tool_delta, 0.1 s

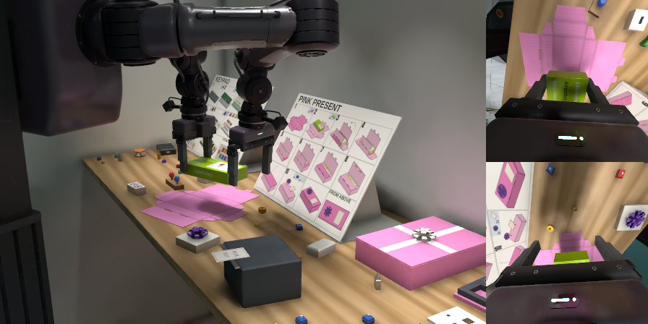R 10 371 1197, -6 100 4, -66 0 -75, 110. L -129 373 1308, 0 100 0, 66 0 75, 74. Base. Camera 1265, 0 27 96, 100 2 0

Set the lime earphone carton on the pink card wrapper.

R499500500500500500460 L527500519500500501498 B500500500
